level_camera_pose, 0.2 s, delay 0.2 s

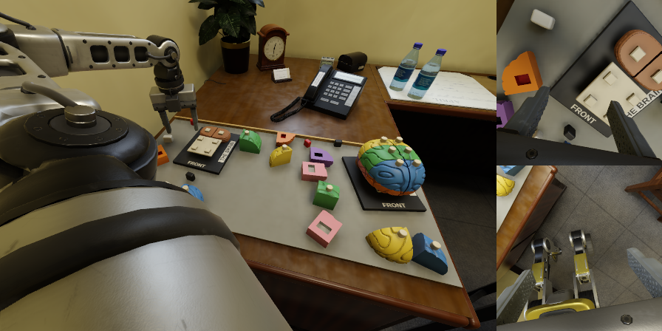R 307 127 -64, 0 100 0, 58 0 -81, 110. L -198 365 530, 0 100 1, 98 0 18, 69. Base. Head 54 45. Camera 1230, 0 71 71, 100 0 0
R577532234500600500558500419110 L450591382500600501598500518069 B500500500 E500500

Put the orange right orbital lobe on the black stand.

L432595372500600500587500550069
